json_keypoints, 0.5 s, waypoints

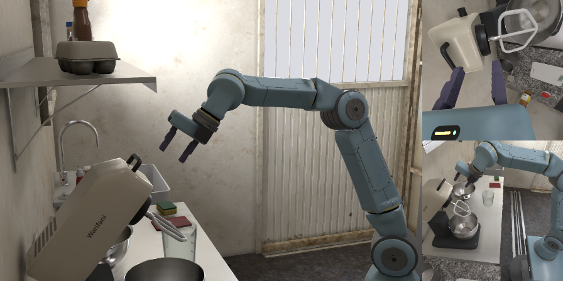R 626 -72 488, 58 -5 -81, -81 -6 -58, 46. Camera 865 1003 778, -27 -94 -22, -96 28 -1
{"arm": {"points": [555.8, -66.2, 585.7, 652.6, -70.3, 507.5, 598.7, -74.5, 469.1]}}

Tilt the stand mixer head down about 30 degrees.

{"arm": {"points": [605.5, -61.8, 601.0, 709.0, -56.2, 532.0, 659.0, -60.2, 488.6]}}
